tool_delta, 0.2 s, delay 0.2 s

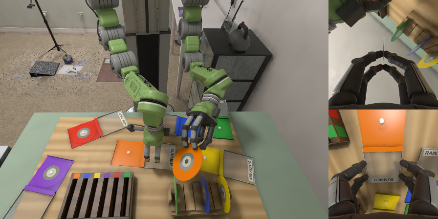R -17 598 328, 0 100 0, 8 0 100, 75, tips 19 -45 146, 18 46 147, -18 46 147, -18 -46 147. L 104 459 263, -41 31 -86, 71 70 -9, 0, tips 18 6 146, 18 -6 146, -18 -6 146, -18 6 146. Base. Camera 662, 3 75 67, 100 -4 0

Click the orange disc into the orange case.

R502500500500500500501t500500500i500500500m500500500r500500500 L501499500500500500500t500491496i500514493m500517492r500485493 B502502506
